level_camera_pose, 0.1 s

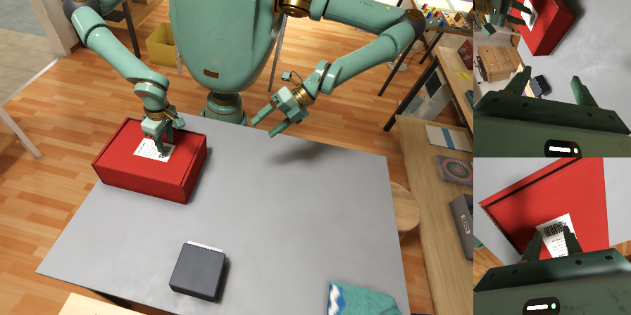R -186 635 544, 2 100 -5, -39 -4 -92, 41. L 114 535 535, -68 71 -20, 68 71 19, 79. Base. Camera 784, 5 79 62, 100 -6 0
R454659386502600495461496408041 L529634384432571480568571519079 B500500500

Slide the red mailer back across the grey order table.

R453656389503600491447494415050
